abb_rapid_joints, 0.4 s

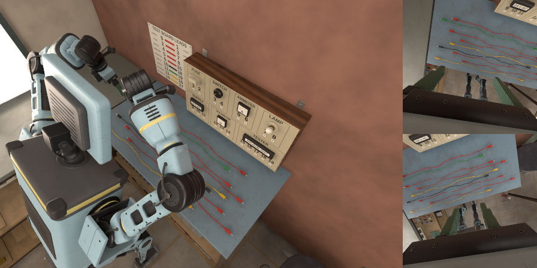R joints 166 31 -90 94 -50 109 -106, 370 -139 471, 15 -3 -99, -7 -100 2, 47. L joints 159 44 -90 103 122 -108 66, 398 211 423, 18 1 -98, 3 -100 -1, 110. Torso joints 435. Base. Camera 107 -588 1099, 43 40 -81, 68 -73 0
T_ROB_R: MoveAbsJ [165.8,30.5,-90.2,94.4,-50.0,109.4,-106.2], vmax, fine, tool0;
T_ROB_R: g_MoveTo 47.1;
T_ROB_L: MoveAbsJ [159.2,43.5,-89.7,103.5,121.6,-107.8,66.2], vmax, fine, tool0;
T_ROB_L: g_MoveTo 110.0;
Set_torso [435.3];
Set_base [0.0,0.0,0.0];

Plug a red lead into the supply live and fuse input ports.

T_ROB_R: MoveAbsJ [160.8,39.7,-90.4,111.5,-67.8,102.9,-98.3], vmax, fine, tool0;
T_ROB_R: g_MoveTo 30.5;
T_ROB_L: MoveAbsJ [157.5,50.0,-91.4,118.7,104.3,-97.4,71.7], vmax, fine, tool0;
Set_torso [434.3];
Set_base [-0.3,0.2,0.0];
